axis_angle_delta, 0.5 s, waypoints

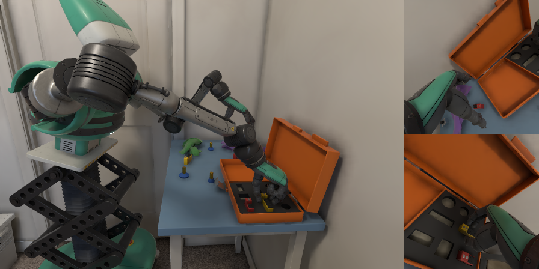R 664 -198 804, -3 3 -100, 99 12 -2, 27, tips 14 26 124, 24 68 126, 7 67 125, -10 40 61, -21 39 55. L 589 98 917, 0 0 -100, -100 0 0, 96, tips 15 12 123, 21 -106 124, 4 -106 125, -13 -107 122, -28 -104 102. Base. Camera 509 -767 1175, -6 95 -31, 100 8 3

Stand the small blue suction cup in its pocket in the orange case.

right position: 0.0 0.0 0.9; gripper: 3.4; thumb: 0.1 -0.3 0.0; index: -0.1 0.3 0.0; middle: 0.0 0.4 0.0; ring: 0.0 0.0 0.4; little: 0.0 0.0 0.4
left position: 0.0 0.0 0.0
